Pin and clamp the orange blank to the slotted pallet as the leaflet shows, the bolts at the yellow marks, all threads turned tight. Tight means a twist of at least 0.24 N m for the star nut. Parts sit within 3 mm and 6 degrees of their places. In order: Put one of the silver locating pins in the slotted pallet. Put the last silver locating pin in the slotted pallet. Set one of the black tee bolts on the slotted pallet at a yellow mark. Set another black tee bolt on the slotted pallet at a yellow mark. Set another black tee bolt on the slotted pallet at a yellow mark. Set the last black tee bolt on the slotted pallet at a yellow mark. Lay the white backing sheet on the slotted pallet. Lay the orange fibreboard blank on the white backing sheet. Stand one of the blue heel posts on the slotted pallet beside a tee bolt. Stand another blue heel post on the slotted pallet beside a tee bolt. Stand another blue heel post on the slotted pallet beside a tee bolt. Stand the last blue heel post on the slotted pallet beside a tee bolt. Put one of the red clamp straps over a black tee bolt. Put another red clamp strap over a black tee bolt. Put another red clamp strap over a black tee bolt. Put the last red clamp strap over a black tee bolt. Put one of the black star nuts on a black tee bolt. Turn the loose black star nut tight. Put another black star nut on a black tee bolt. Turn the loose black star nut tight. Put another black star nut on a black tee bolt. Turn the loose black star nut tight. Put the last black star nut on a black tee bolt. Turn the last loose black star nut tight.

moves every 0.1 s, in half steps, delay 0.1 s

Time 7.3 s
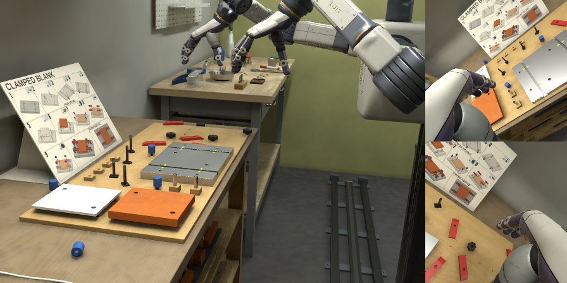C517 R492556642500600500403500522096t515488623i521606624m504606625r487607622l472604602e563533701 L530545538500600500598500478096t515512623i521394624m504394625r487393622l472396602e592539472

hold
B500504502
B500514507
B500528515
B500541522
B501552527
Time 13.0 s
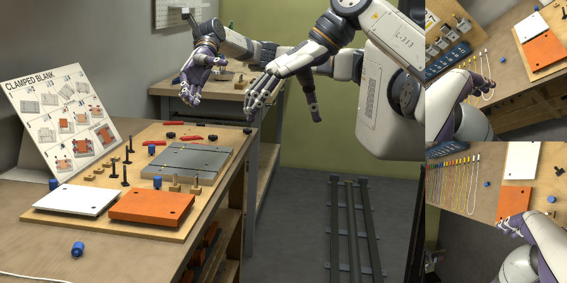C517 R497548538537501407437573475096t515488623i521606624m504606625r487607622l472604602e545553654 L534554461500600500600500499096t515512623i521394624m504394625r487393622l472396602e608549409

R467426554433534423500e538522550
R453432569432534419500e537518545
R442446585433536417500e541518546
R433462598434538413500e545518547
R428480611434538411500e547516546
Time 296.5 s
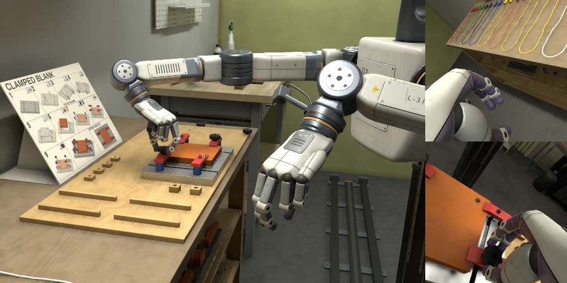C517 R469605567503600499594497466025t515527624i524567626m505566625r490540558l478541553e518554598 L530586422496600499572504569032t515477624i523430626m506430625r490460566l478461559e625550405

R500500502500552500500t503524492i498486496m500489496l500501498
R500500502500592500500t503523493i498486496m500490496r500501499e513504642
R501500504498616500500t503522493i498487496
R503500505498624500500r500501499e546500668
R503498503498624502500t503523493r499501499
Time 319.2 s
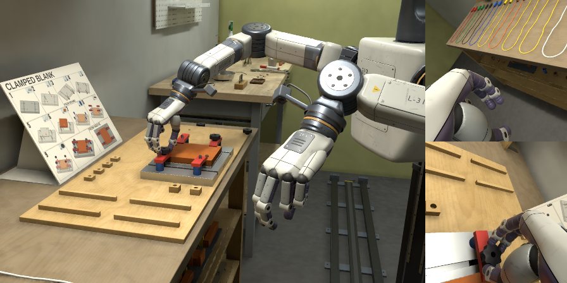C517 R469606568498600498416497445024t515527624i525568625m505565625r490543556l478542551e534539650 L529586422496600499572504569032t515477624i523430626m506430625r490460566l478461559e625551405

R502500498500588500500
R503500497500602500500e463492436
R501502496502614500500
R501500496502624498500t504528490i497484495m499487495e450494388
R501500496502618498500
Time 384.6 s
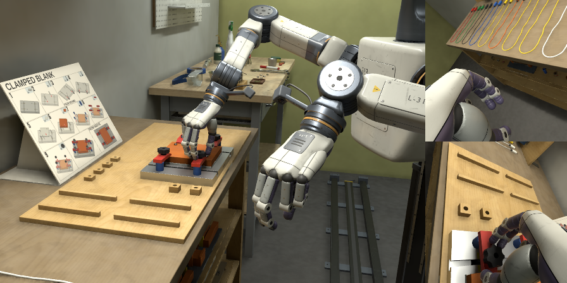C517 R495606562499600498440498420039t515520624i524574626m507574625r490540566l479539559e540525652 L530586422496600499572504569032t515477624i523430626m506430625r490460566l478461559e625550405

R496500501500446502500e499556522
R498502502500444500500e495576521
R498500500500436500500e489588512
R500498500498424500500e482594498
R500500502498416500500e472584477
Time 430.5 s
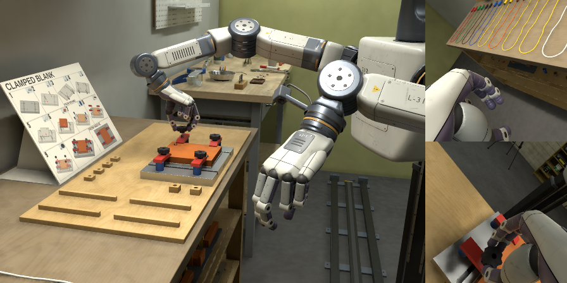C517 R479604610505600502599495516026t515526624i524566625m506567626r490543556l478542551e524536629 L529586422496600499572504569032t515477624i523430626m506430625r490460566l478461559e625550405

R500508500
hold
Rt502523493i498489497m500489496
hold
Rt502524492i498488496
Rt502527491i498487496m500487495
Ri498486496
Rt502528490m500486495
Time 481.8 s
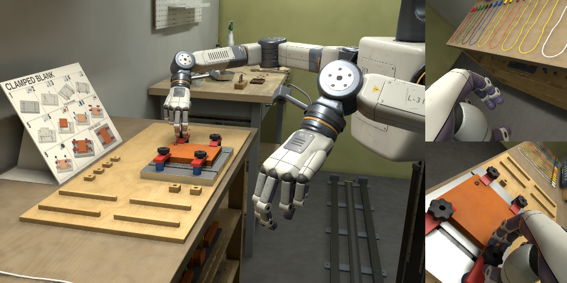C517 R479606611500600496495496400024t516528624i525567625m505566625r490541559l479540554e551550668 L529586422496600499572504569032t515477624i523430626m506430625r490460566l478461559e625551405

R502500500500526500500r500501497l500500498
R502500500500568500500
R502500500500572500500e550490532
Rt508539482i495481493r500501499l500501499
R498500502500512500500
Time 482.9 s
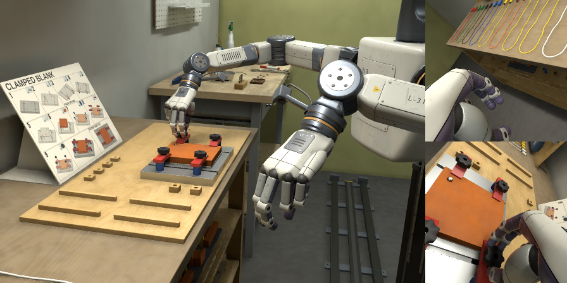C517 R480606611499600497458496409023t508528623i525564625m506568626r490543556l478542551e559548673 L530586422496600499572504569032t515477624i523430626m506430625r490460566l478461559e625551405

R498500502500536500500t517538483
R498500502500528500500
hold
Rt519538483
hold
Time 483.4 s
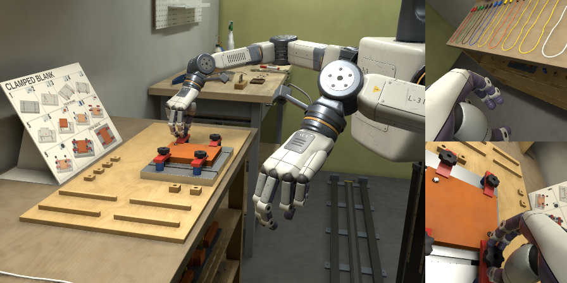C517 R480606610498600497444496417023t508528623i525564625m506568626r490543556l478542551e561548675 L530586422496600499572504569032t515477624i523430626m506430625r490460566l478461559e625551405

hold
Rt519538482
R498500502
R498500502500512500500
R498500502500530500500t518539481i495481492
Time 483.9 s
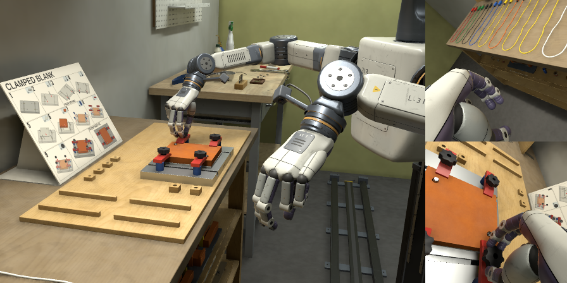C517 R479606610498600497444496417024t512527624i525565625m506567626r490543556l478542551e561548675 L530586422496600499572504569032t515477624i523430626m506430625r490460566l478461559e625551405

R498500500500538500500
R498500500500526500500
Rt516541480i496480492
Rt517541479m499477489
hold
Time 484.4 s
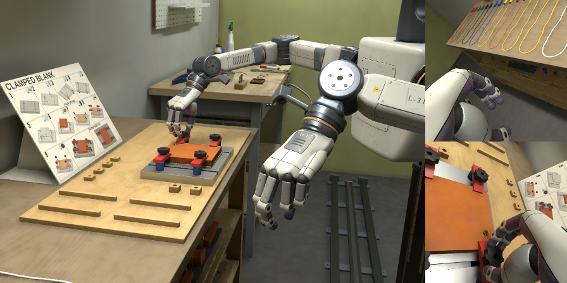C517 R479606610498600497431496428024t513527624i525565625m506567626r490543556l478542551e563548676 L530586422496600499572504569032t515477624i523430626m506430625r490460566l478461559e625551405

R498500502
Rt514535485i496483493m500482492
Rt506514497i498493498m500493498
Rt500499500i500501500m500501500
Rt500497500i500503500m500503500
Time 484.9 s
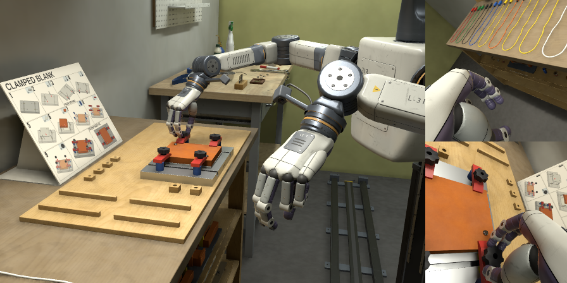C517 R479606610498600497430496428026t513526624i525565625m506568626r490543556l478542551e563548676 L530586422496600499572504569032t515477624i523430626m506430625r490460566l478461559e625551405

Rt500496500i500505500m500505500
Rt502493500i499508500m500508500r500499502l500500502
Ri499509500m500504500r500498506l501498505
Rt501497500i499504500r500498505l500499503
Ri499500500l501498505
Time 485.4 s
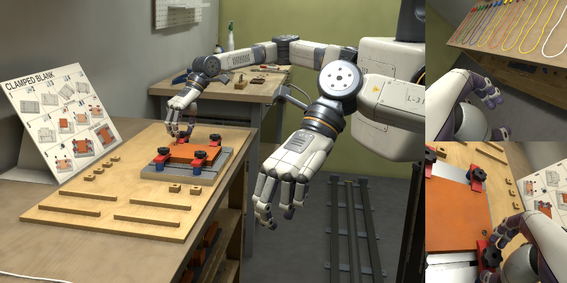C517 R479606611498600497430496429042t515518624i524576625m506575626r490541560l478540555e563548676 L530586422496600499572504569032t515477624i523430626m506430625r490460566l478461559e625551405

Rt500501500r500498503l501499504
Rr500498503l501499504
Rr500499503
hold
Rt500501500r500501501
R500494500t500490500i500510500m501510499r500501501
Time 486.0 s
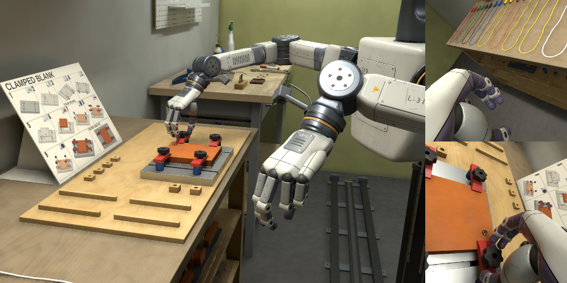C517 R479606611498600497430496429040t515519624i524574625m506574626r490539564l479539559e563548676 L530586422496600499572504569032t515477624i523430626m506430625r490460566l478461559e625551405

R500480500r500501501
R503460505r500500501
R509438514502496500500m500503500
R521422534502490498500
R534412557502482498500
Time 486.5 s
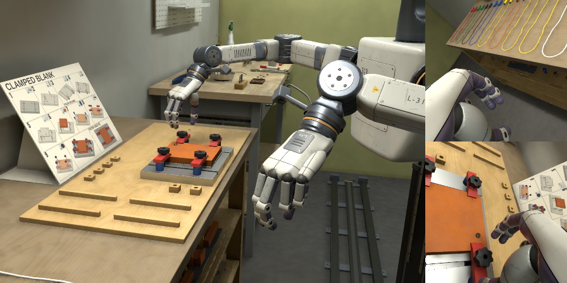C517 R481595614498600498432497427060t515509624i524584625m506584625r491540566l479539559e566547677 L529586422496600499572504569032t515477624i523430626m506430625r490460566l478461559e625551405

R544412569503478497500
R545416572503478497500
R538432558503480497500
R526454541502486498500
R514474522500492498500
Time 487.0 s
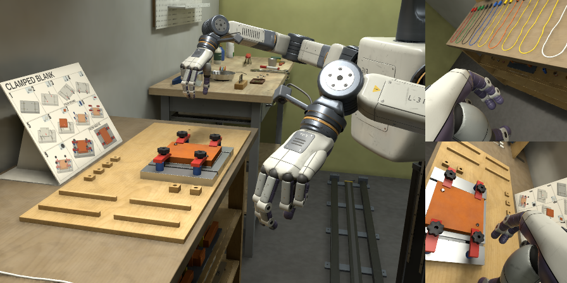C517 R491576629499600500445499417060t515509624i524584625m506584625r491540566l479539559e575547681 L530586422496600499572504569032t515477624i523430626m506430625r490460566l478461559e625551405

R504490509
hold
R500500500
hold
hold
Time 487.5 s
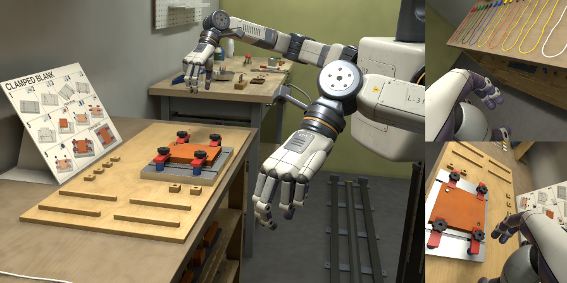C517 R492575630500600500446500416060t515509624i524584625m506584625r491540566l479539559e575547681 L530586422496600499572504569032t515477624i523430626m506430625r490460566l478461559e625551405

hold
hold
hold
hold
hold
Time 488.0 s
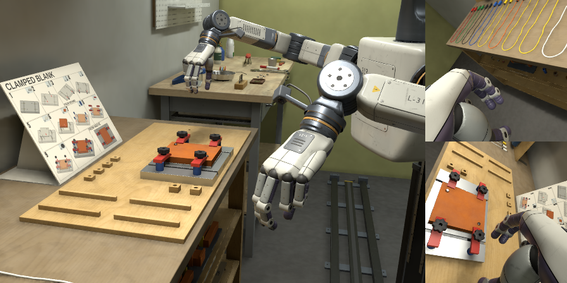C517 R492575630500600500446500416060t515509624i524584625m506584625r491540566l479539559e575547681 L530586422496600499572504569032t515477624i523430626m506430625r490460566l478461559e625551405

done
